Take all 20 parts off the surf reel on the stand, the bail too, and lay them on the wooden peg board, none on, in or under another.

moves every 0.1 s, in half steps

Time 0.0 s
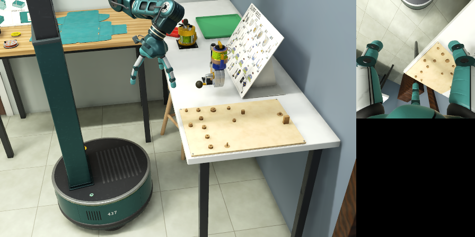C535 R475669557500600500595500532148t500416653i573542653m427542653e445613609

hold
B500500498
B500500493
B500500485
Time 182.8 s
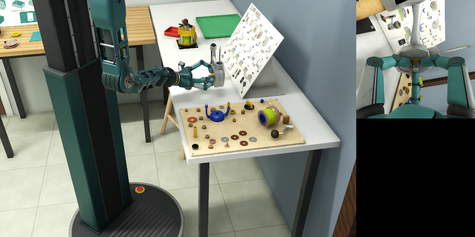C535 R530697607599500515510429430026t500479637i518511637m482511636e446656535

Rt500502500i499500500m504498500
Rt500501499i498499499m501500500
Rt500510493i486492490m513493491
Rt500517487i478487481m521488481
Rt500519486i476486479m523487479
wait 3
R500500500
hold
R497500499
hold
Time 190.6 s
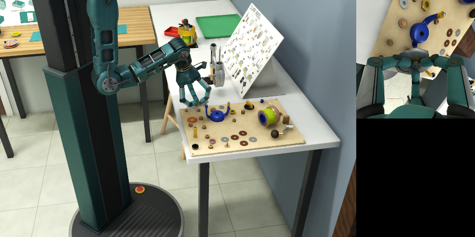C535 R513700560534591476514470406020t500480637i518510638m487507635e437656533

R501520444514518527500
R498522448514516524500
R498522458516514520500
R498524465517512518500t500507496i490493492m505496496
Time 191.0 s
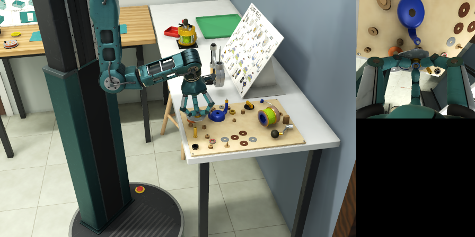C535 R512705547511598486506485401020t500480637i518510638m487507635e441656536

R498524472516512513500t500506496i491494493m504497497
R497524478515510512500i491494493m504497497
R500526486513508508500i491494493m504497497
R500528490511508505500i491494493m504497497
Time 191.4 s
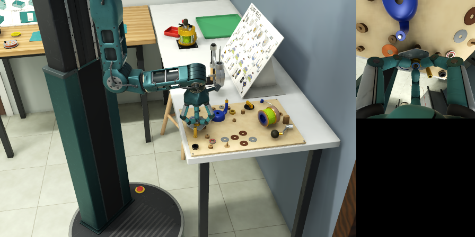C535 R511711543501600497499497400020t500480637i518510638m487508635e445656537

R499526496507504503500
R499524498
R499522498i490494492m505496496
R499522498t500505499i492496495m507495494
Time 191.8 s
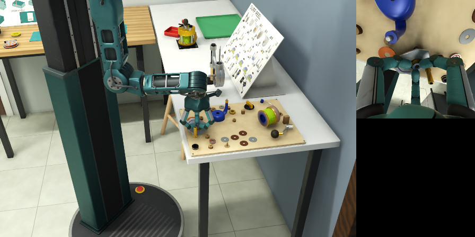C535 R511714542501600501498501400018t500482634i516509635m486508635e446656536

R499522498t500506498i490494494
Rm508495495
hold
hold
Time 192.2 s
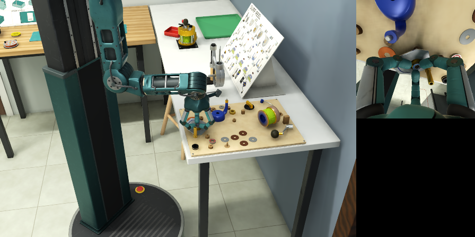C535 R511715542501600502498502400018t500482633i516509635m486508634e446656536

R503502501500500500500
hold
Rt500507498
hold
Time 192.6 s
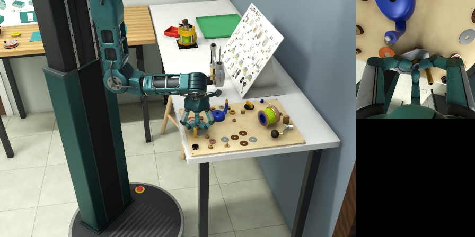C535 R512714542501600503498503400018t500482634i516509635m486508635e446656537

Rt500507497
hold
hold
hold
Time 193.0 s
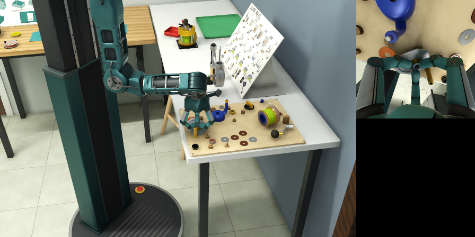C535 R511714542501600502498502400018t500482635i516509636m486508635e446656537

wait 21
Ri490495494
Rt500507496
hold
hold
hold
hold
hold
hold
hold
hold
hold
Rm508496495
hold
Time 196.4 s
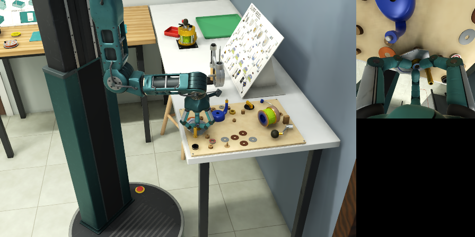C535 R511714542501600502498502400018t500482634i516509636m486508635e446656537

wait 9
Ri490495494
Ri490495494
Ri490495494
Ri490495494
Ri490495494
Ri490495494
Ri490495494
Ri490495494
Ri490495494
Ri490495494
Ri490495494
Ri490495494
Ri490495494
Ri490495494
Ri490495494
Ri490495494
Ri490495494
Ri490495494
Ri490495494
Ri490495494
Ri490495494
Ri490495494
Ri490495494
Ri490495494m508496495
Ri490495494m508496495
Ri490495494m508496495
Ri490495494m508496495
Ri490495494m508496495
R503498501i490495494m508496495
R504490502i490495494m508496495
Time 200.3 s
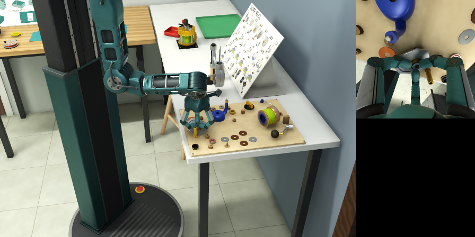C535 R512714542501600502497502400018t500482635i516509636m486508635e446656536

R505478504i490495494m508496495
R503466505i490495494
R504456502498504501500i490495494
R506450498495510503500i490495494
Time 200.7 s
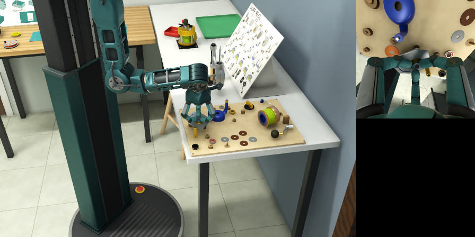C535 R513708543501600501497501400018t500482635i516509636m486508635e447656536

R511464495492520506500i490495494
R516482492488528508500t500508495i490495494
R519494492486534507500i490495494
R518496490486536507500i490495494
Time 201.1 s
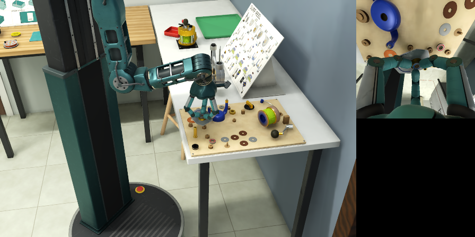C535 R516702541494600492474491404018t500482635i516509636m486508635e450656536

R517498489486534507500i490495494
R519498489486534507500i490495494
R524502493487534506500i490495494
R531508496489534505500i490495494
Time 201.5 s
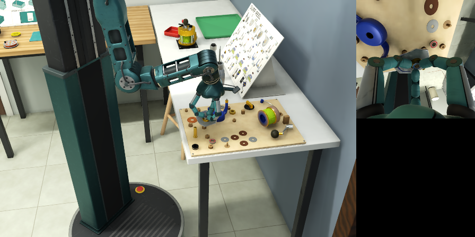C535 R520703539486598485451480415018t500482635i516509636m486508635e455656536

R539514500494532502500i490495494
R541518504497528499500i490495494
R539520505500522500500i490495494m508496495
R537522504500518500500i490495494m508496495
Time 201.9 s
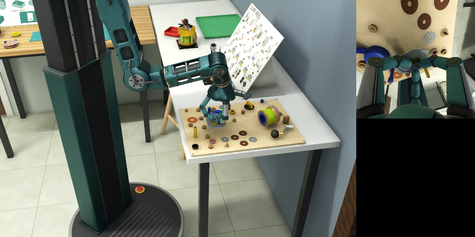C535 R529707539482597486436478427018t500482635i516509636m486508636e462655536

R527524504499516498500t500508494i490495494m508496495
R518528505501510497500i490495494
R509528503502504499500i490496494
R504526502500502500500i491496494
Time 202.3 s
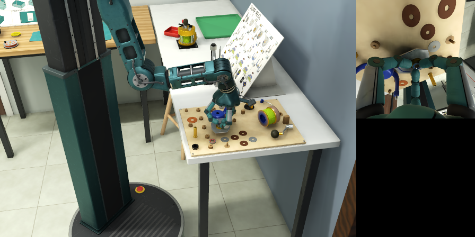C535 R532713540481597488431478431018t500482635i516509636m487508636e465654536

R501522502i491496494
R498520501i491496494
R498516501i491496494
R498512501i491496494
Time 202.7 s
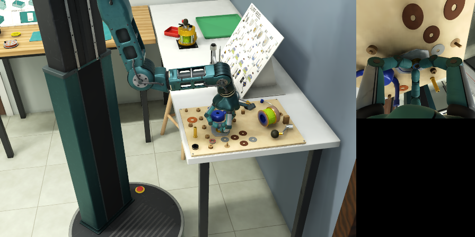C535 R532716540481597487431478431018t500482635i516509636m487508636e465654536

Ri491496494
Ri491496495m508496495
Ri491496494m508496495
R500504500i491496494m508496495
Ri491496494m508496495
Ri491496495m507496495
Rt500504498i495498498m504498498
R497502499t500499500i499500500m501500500
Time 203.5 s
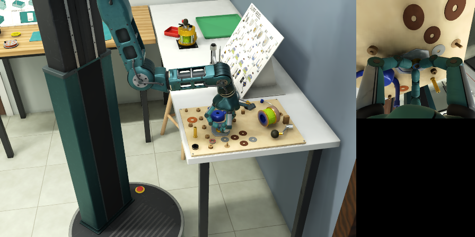C535 R533717541482597487431478431018t500482635i516509636m486508635e465654536

R499500498501494494500i501500500m499500500
R499496498504488485500t500499500i501501500m499501500
R498494497508488483500
R494498495508494487500m499501500
